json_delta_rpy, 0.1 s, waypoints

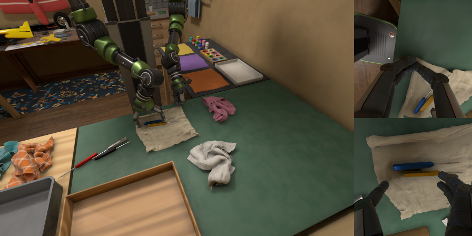R 416 -28 44, 0 14 -99, 5 99 14, 103, tips 0 -61 145, 12 59 146, -12 59 146. L 314 158 25, 9 0 -100, 98 17 9, 0, tips 0 5 146, 12 -2 147, -12 -3 147. Base. Camera 986 -65 600, -68 21 -70, 32 95 -4

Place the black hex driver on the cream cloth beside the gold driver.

{"right": {"position": {"x": 29.4, "y": -79.5, "z": 2.8}, "rotation": {"roll": -4.0, "pitch": 0.2, "yaw": 4.0}, "thumb": {"thumb_x": 0.0, "thumb_y": -0.2, "thumb_z": 0.0}, "index": {"index_x": 0.0, "index_y": 0.3, "index_z": -0.3}, "middle": {"middle_x": 0.0, "middle_y": -0.4, "middle_z": 0.1}}, "left": {"position": {"x": 0.4, "y": -0.3, "z": -0.5}, "rotation": {"roll": -0.1, "pitch": -0.9, "yaw": 0.1}, "thumb": {"thumb_x": 0.0, "thumb_y": -27.9, "thumb_z": -18.2}, "index": {"index_x": 0.0, "index_y": 21.9, "index_z": -12.9}, "middle": {"middle_x": 0.0, "middle_y": 22.8, "middle_z": -12.7}}, "base": {"forward": 0.0, "left": -0.2, "turn_left": 0.0}}
